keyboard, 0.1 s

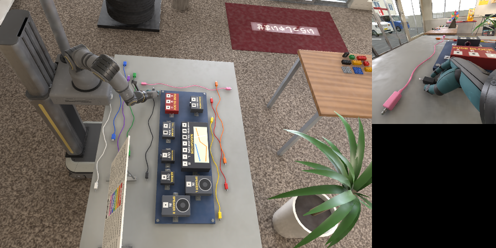R -65 1173 920, 1 67 74, 100 0 -2, 13, tips 13 21 105, 13 58 105, 5 36 63. Base. Camera 1184, 9 85 52, 99 -11 0

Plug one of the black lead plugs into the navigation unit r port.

> x7
